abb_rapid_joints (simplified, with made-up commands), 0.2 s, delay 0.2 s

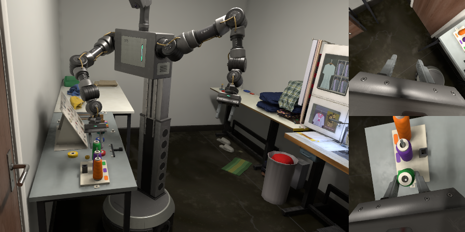R joints 70 -11 -116 62 -39 -12 -80, 508 142 120, 18 35 -92, 89 -47 0, 41. L joints 29 130 -105 119 12 7 -88, 152 675 354, 49 9 -87, 18 -98 0, 53. Torso joints 925. Base. Camera 1307 1224 750, -76 -56 -31, -61 78 9
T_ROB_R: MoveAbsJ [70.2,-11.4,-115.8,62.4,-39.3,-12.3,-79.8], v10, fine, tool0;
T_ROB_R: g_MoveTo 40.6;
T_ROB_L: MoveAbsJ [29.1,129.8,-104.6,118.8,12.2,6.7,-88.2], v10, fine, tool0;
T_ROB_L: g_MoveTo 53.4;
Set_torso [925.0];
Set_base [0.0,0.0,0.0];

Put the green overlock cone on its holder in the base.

T_ROB_R: MoveAbsJ [67.5,-12.5,-117.4,57.9,-36.9,-11.2,-82.2], v100, fine, tool0;
T_ROB_R: g_MoveTo 36.0;
